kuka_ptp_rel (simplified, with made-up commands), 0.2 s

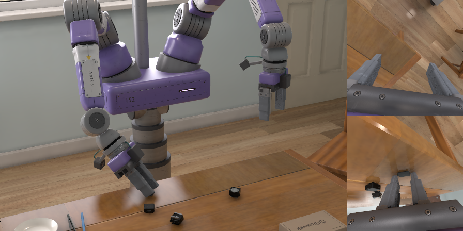R joints 13 57 -15 90 -108 -33 46, 571 -228 20, 44 47 -77, -73 68 0, 25. L joints -10 42 -14 91 -14 48 39, 512 190 142, 0 0 -100, -50 87 0, 94. Torso joints 197. Camera 1715 -679 691, -85 39 -36, 42 91 -2

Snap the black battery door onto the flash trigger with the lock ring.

R: PTP_REL {A1 -1.73, A2 -1.78, A3 -0.65, A4 1.19, A5 -0.16, A6 0.46, A7 2.11}
R: GRIP(23.6)
